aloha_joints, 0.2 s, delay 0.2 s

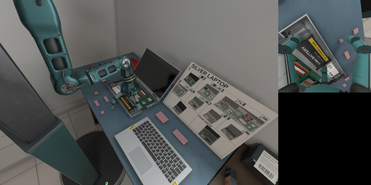R joints 24 -11 108 -31 -91 -126, 249 -129 835, -22 16 -96, -7 98 18, 135, tips 0 -76 153, 64 37 153, -68 39 152. Torso joints 777. Base. Camera -140 -401 1419, 63 29 -72, 49 -87 8
[0.419, -0.186, 1.888, -0.542, -1.589, -2.199, 0.91, 0.000, -0.076, 0.153, 0.064, 0.037, 0.153, -0.068, 0.039, 0.152, 0.777, 0.000, 0.000, 0.000]

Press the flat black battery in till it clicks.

[0.419, -0.185, 1.923, -0.543, -1.619, -2.217, 0.90, 0.000, -0.074, 0.153, 0.064, 0.037, 0.153, -0.065, 0.038, 0.153, 0.777, 0.000, 0.000, 0.000]
